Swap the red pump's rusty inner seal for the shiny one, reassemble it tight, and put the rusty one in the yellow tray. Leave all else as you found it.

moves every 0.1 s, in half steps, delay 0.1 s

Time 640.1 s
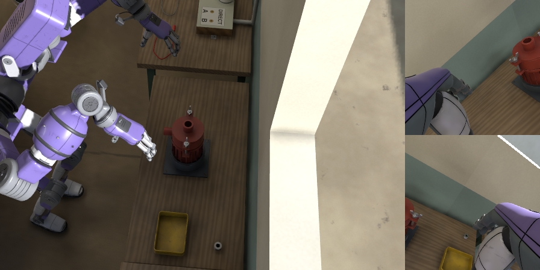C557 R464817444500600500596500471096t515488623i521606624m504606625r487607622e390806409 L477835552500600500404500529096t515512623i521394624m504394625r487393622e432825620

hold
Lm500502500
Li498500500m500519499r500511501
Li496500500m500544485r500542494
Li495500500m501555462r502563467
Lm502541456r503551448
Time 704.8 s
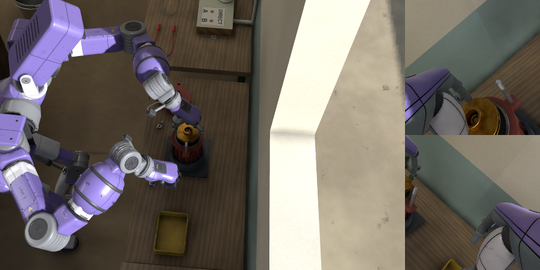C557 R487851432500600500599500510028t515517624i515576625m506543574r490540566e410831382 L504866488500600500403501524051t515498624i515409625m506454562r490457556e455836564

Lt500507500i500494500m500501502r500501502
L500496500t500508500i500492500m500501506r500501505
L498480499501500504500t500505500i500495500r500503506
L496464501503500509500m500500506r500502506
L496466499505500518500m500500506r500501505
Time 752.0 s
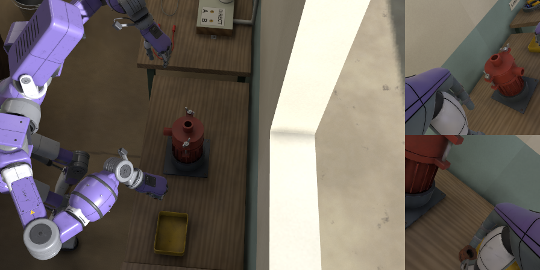C557 R479888437500600501600500499010t515530624i515565625m507545563r489542556e406838380 L477835538500600500417500556024t515480625i515426626m507457574r490460566e425822609

R545502401500508500500
R543508406498508499500
R535524425498506499500
R523534451e498504499
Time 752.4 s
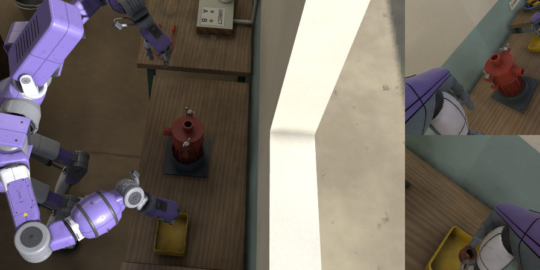C557 R489889417500600500600500493010t515530624i515565625m507545563r489542556e400838378 L477835538500600500417500556024t515480625i515426626m507457574r490460566e425822609

R509526476e498500499
hold
hold
hold
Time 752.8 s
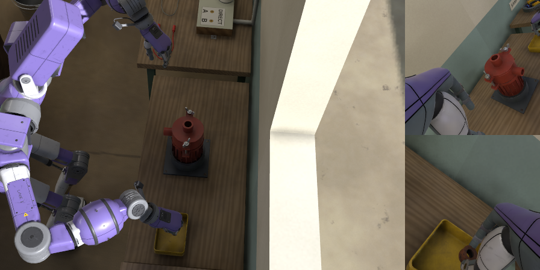C557 R491894412500600500600500493010t516530624i515565625m507545563r489542556e400838378 L477835538500600500417500556024t515480625i515426626m507457574r490460566e425822609

hold
R500518500
R500536500
R499544502t500514496r500501499
R500540500
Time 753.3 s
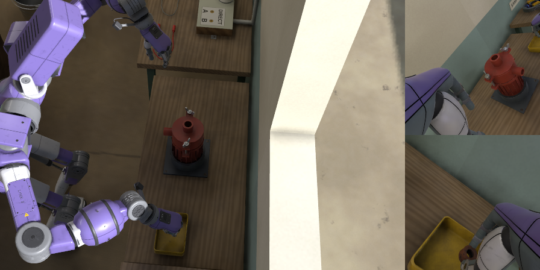C557 R491897412500600500600500493010t516530624i515565625m507545563r489542556e400839378 L477835538500600500417500556024t515480625i515426626m507457574r490460566e425822609

R500532500
R500522500
hold
hold
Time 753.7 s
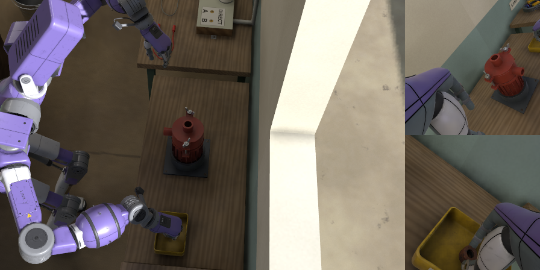C557 R491905412500600500600500493010t515530624i515565625m507545563r489543555e401842378 L477835538500600500417500556024t515480625i515426626m507457574r490460566e425822609

R500502500
hold
hold
hold
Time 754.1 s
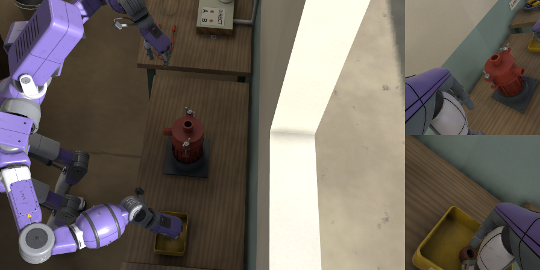C557 R491905412500600500600500493010t515530624i515565625m507545563r489543555e401842378 L477835538500600500417500556024t515480625i515426626m507457574r490460566e425822609

R500500500t500507498i501492498
Rt501500500i500499500
Rt500499500i500501500
Rt500499500i500502500
Rt500499500i500502500
R500496500t500498500i500503500
R500480500t500493500i500506500m500499504r500498504
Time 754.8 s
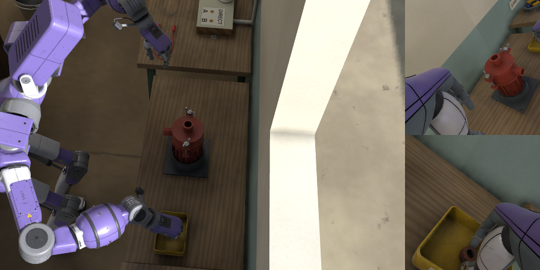C557 R491905412500600500600500493013t515528624i515567625m507545563r489543555e401842378 L477835538500600500417500556024t515480625i515426626m507457574r490460566e425822609

R500458500m500499507r501497506
R502432501m500498507r501498507
R500414500m499500506r500499506
R496406501m499500504r500500504e497468497
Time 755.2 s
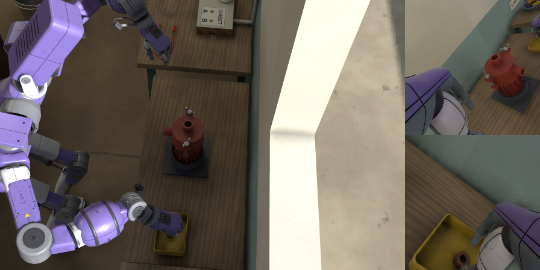C557 R491896412500600500600500493022t515521624i515573625m507543569r490541561e400840378 L477835538500600500417500556024t515480625i515426626m507457574r490460566e425822609

R492402500m500501503r500500503e495468496
R483406501e491470495
R470410503
R458412502
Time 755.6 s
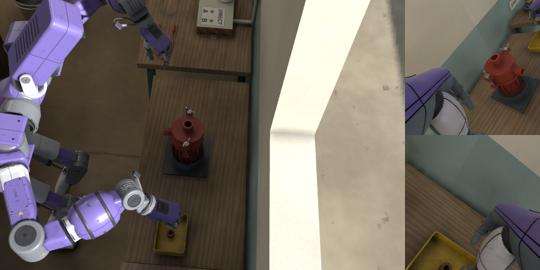C557 R489876413500600500600500493023t515521624i515574625m506544574r490540566e398833377 L477835538500600500417500556024t515480625i515426626m507457574r490460566e425822609

R451420504
R451434504
R459450504
R477472501
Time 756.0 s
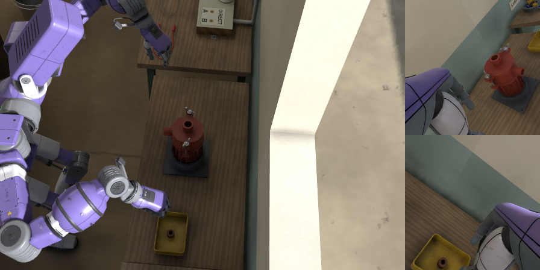C557 R479858413500600500600500493023t515521624i515574625m507544574r490540566e393829375 L477834538500600500417500556024t515480625i515426626m507457574r490460566e425822609

hold
hold
hold
hold
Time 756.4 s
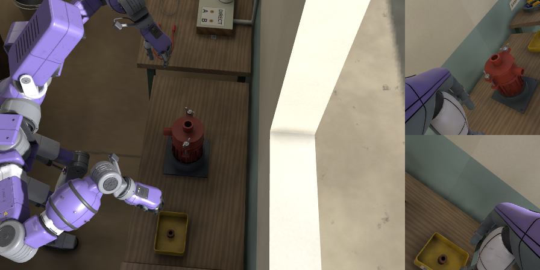C557 R476855413500600500600500493023t515521624i515574625m507544574r490540566e391828375 L477835538500600500417500556024t515480625i515426626m507457574r490460566e425822609

hold
R499502502
hold
hold
hold
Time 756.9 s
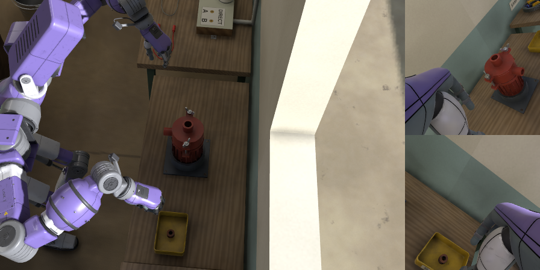C557 R476855414500600500600500493023t515521624i515574625m507544574r490540566e391828375 L477835538500600500417500556024t515480625i515426626m507457574r490460566e425822609

hold
hold
hold
hold
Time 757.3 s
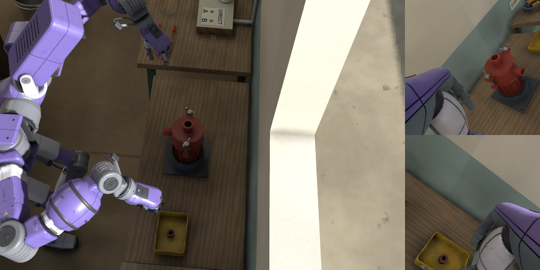C557 R476855414500600500600500493023t515521624i515574625m507544574r490540566e391828375 L477835538500600500417500556024t515480625i515426626m507457574r490460566e425822609

hold
hold
hold
hold
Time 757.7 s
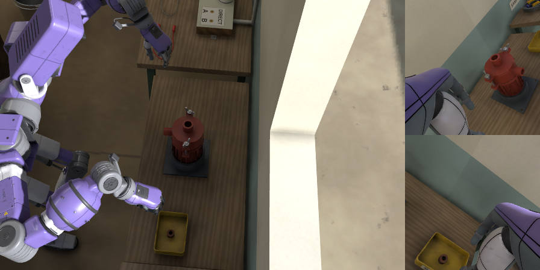C557 R476855414500600500600500493023t515521624i515574625m507544574r490540566e391828375 L477835538500600500417500556024t515480625i515426626m507457574r490460566e425822609

done
